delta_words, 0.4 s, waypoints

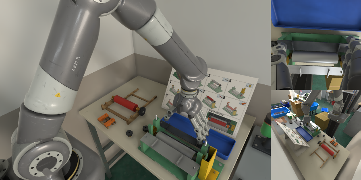R 163 546 500, -3 100 -2, 73 1 -69, 152, tips 0 -92 176, 30 89 179, 0 91 178, -30 90 178. Base. Camera 1518, -6 55 83, 99 10 0

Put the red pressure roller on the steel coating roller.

R left 8 up 9 away 8 close 17t500513500i500487499m500487500r500486500 B500500500
